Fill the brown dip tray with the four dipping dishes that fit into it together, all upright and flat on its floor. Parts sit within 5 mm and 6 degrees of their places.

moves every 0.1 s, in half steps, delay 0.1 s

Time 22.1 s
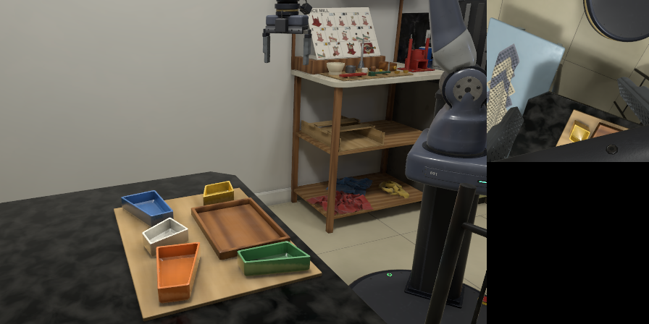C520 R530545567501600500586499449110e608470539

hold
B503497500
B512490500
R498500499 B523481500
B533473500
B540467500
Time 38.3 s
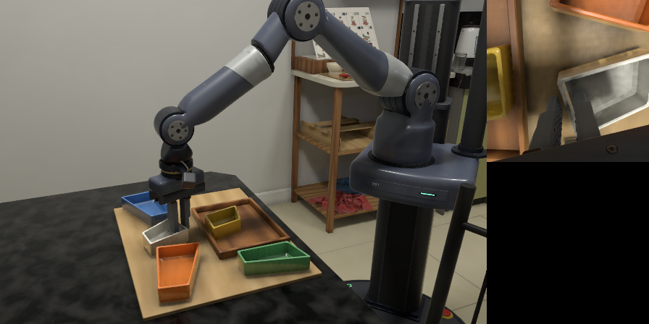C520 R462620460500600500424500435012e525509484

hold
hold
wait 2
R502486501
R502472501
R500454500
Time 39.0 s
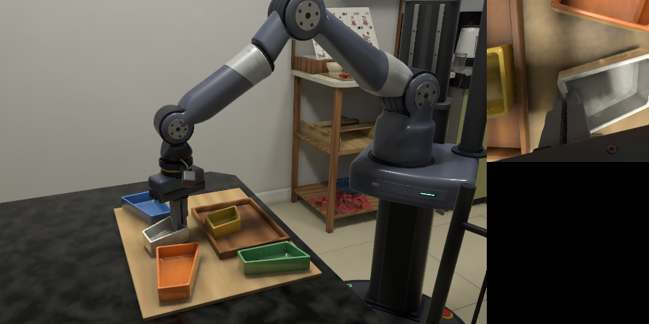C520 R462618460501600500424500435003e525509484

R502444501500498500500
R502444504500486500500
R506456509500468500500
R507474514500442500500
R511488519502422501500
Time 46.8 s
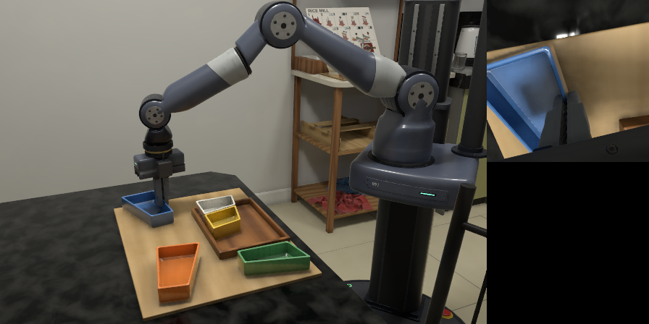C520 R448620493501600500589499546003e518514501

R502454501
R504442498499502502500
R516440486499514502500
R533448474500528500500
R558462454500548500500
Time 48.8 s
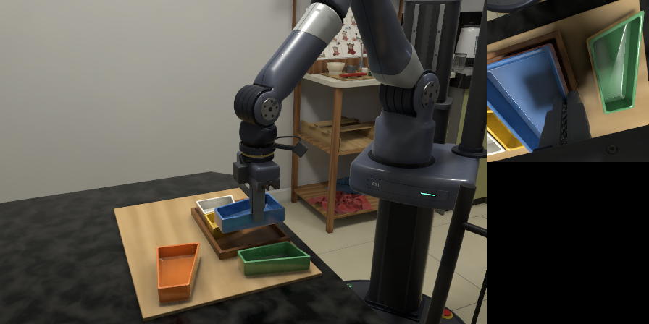C520 R503606446500600500534500406003e550485478

hold
R501500503
R501506503500498500500
R501516503
R502524501
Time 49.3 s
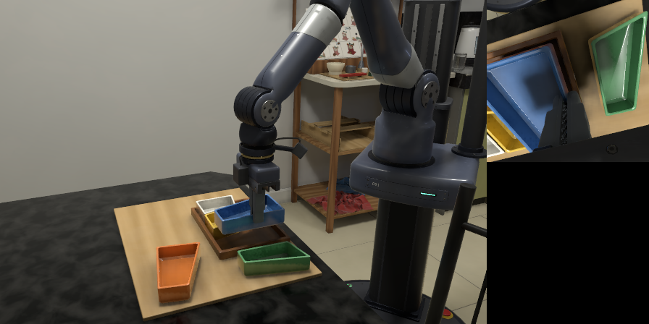C520 R503608446500600500535500406003e550485478

R502530501
R502534501
R501530503
R501522503
R502512501
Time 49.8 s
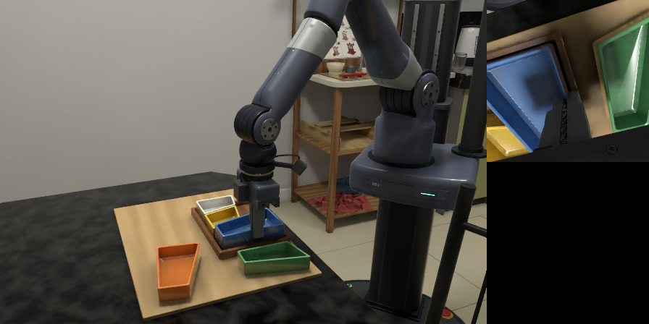C520 R503617446501600500535500406003e546490476

R500506500500500500523
hold
hold
R502500501
hold
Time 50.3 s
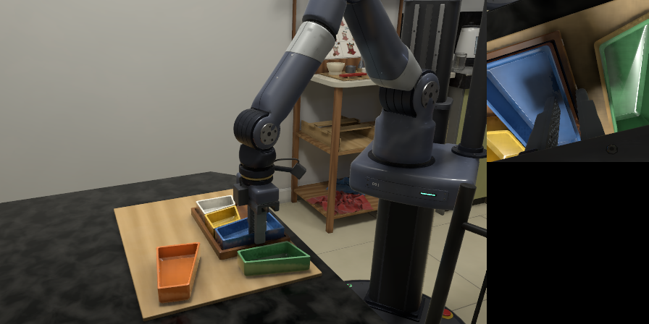C520 R503618446501600500535500406026e545491475

hold
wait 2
R502476501
R503456499
R510456480500502500500
R519470460500506500500
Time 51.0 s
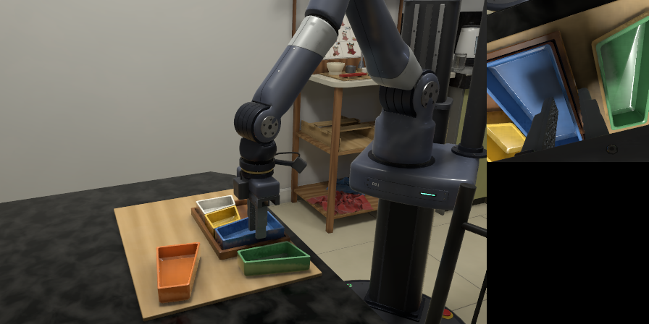C520 R503613446501600500535500406026e547488476

R522490455500506500500
R519506462500504500500
R511508479
hold
hold
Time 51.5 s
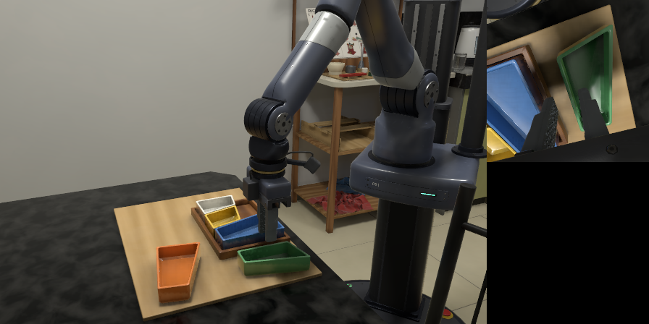C520 R508611437500600500532500405026e551488472

hold
hold
R500512500
R500526500500502500500
R500534500
R502532501499500502490
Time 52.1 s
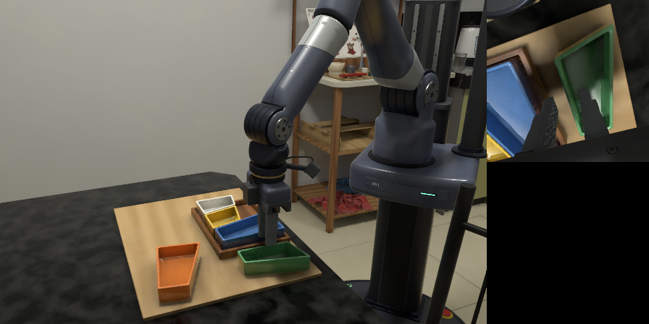C520 R508614436501600500531500405026e549490471

R502522501
R502512501500500500500
R500506500
hold
hold
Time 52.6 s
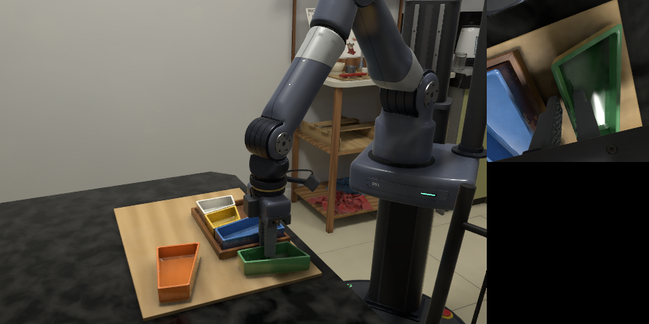C520 R508620436500600500531500405016e547493469

R501498503500500500484
hold
hold
hold
hold
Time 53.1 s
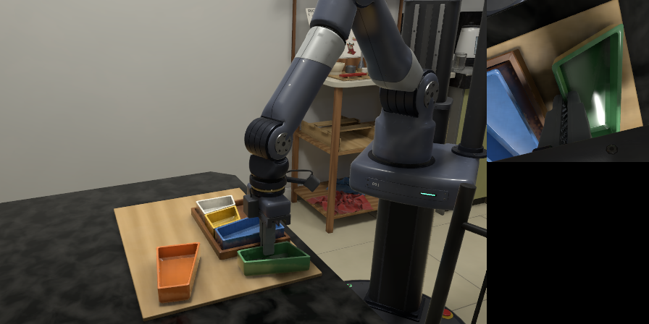C520 R508620436500600500531500405004e547493469

hold
R500486500
R500472500
R502454501
R501442506500502500500
R501440517500514500500
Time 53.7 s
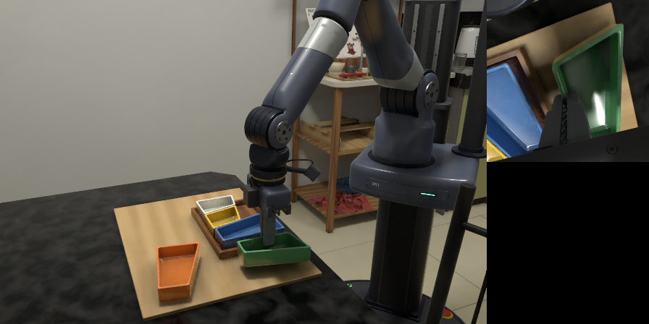C520 R508613436500600500531500405003e549490471

R500450533500532500500
R498466558500554500500
R497480579498572499500
R497488590498582499500
R496492595500588500500
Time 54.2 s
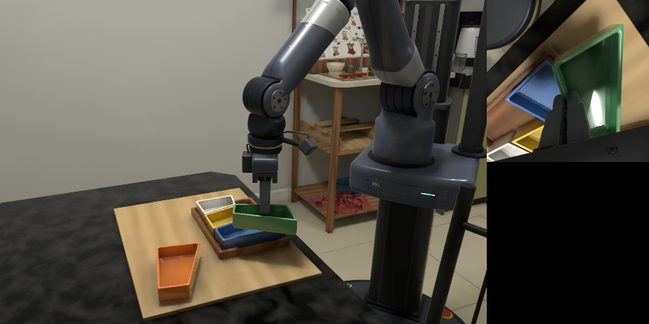C520 R507603451500600500484500401003e554481481

R497500598500592500500
R496506595500590500500
R498512589500584500500
R498514577502572501500
R497512557502554501500
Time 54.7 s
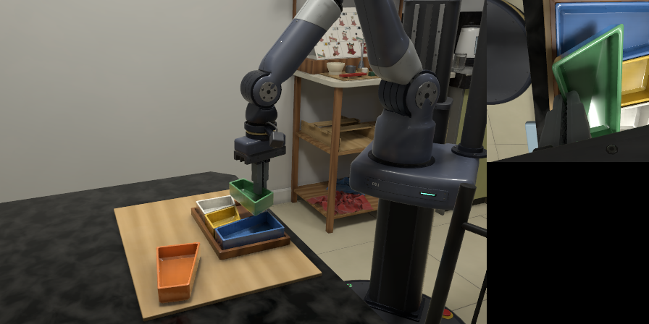C520 R506605476500600500416500446003e554478493

R498510537500534500500
R499504516500516500500
R501500506
hold
hold
hold
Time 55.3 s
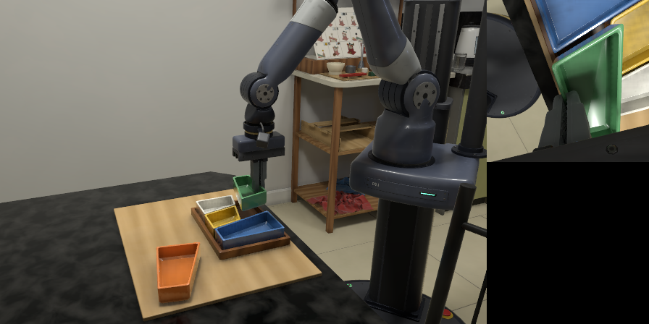C520 R506607483500600500406500466003e552478497

hold
hold
R498498499
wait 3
R503502499
R503508499500498500500
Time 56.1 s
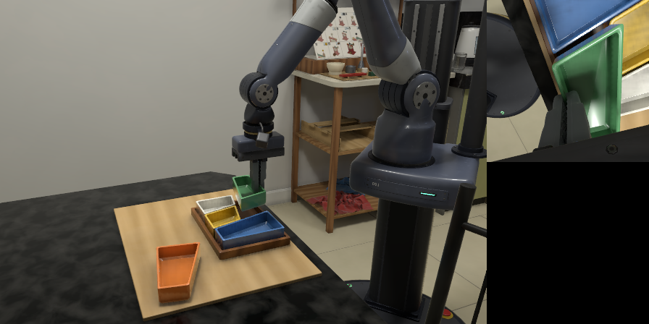C520 R506607483500600500406500466003e552478497

R501518498
R500524500
R500532500
R502534501
R502530501
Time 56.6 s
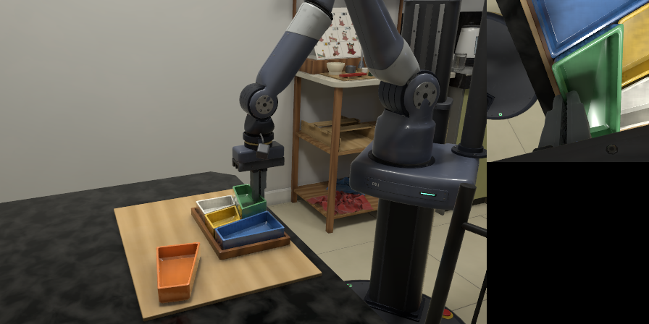C520 R506614483501600500406501465003e547481496

R502522501
R500514500
R500508500500500500523
hold
hold
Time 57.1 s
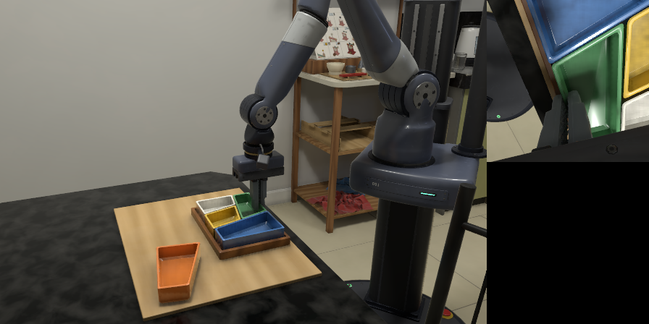C520 R506618483501600500406501465010e543484494

hold
hold
hold
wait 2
R502480501
R502458501499500502512
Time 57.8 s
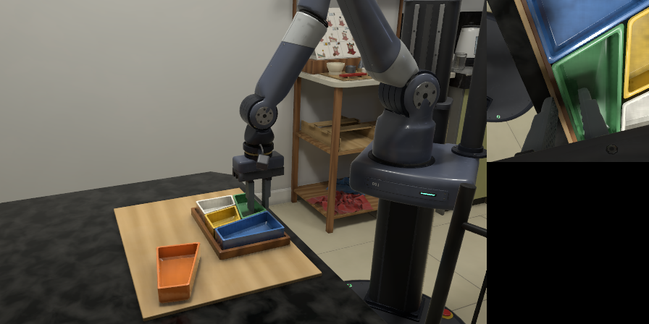C520 R506618483501600500406501465026e543484494

R506434502
R511418505500500500521
R522408510
R534410514501500498519
R541422517
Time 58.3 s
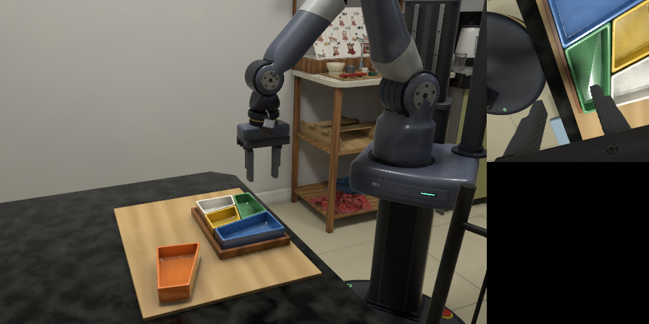C520 R509597484500600500406500465056e558474499

R543436518500500500509
R537456516
R527472513
R515486507
hold
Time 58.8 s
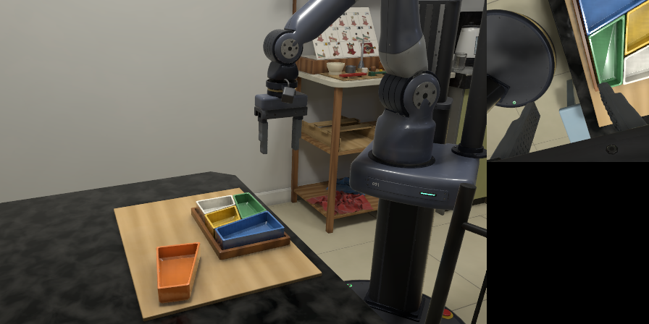C520 R519584488500600500406500465070e577466505

hold
hold
hold
hold
hold
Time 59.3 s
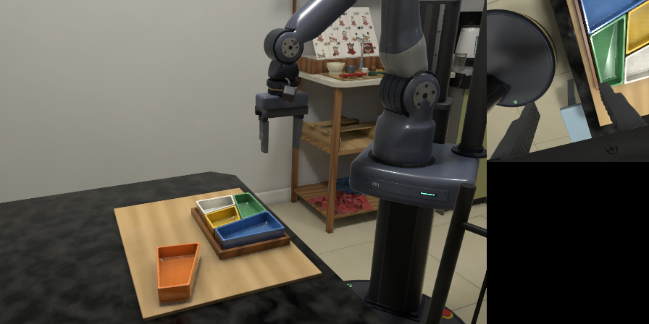C520 R519584488500600500406500465070e577466505

hold
R500500500
hold
hold
hold
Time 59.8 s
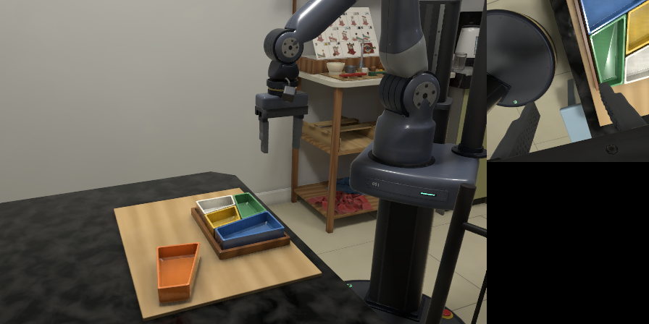C520 R519584488500600500406500465070e577466505

done
